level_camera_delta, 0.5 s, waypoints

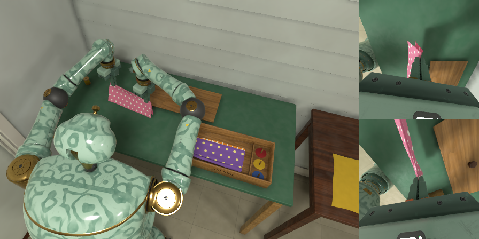R -135 840 737, 0 100 -1, 53 1 85, 2. L -312 842 846, 0 100 0, 53 0 85, 2. Base. Camera 1035, 2 80 60, 100 -3 0

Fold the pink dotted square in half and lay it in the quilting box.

R500500499500500500498 L500499499500501499498 B488441339
